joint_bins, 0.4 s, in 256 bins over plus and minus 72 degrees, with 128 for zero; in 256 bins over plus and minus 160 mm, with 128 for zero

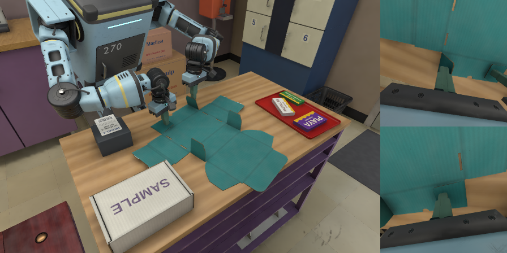R joints 89 27 -76 102 67 -89 70, 471 -76 22, 0 11 -99, 0 -99 -11, 0. L joints 89 28 -68 106 68 -100 70, 470 101 67, 0 -5 -100, 0 -100 5, 0. Torso joints 387. Base. Camera 1073 -582 624, -53 57 -63, 74 67 0

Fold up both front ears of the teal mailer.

128 128 128 128 128 128 128 0 123 122 126 122 122 136 128 0 128 128 128 128
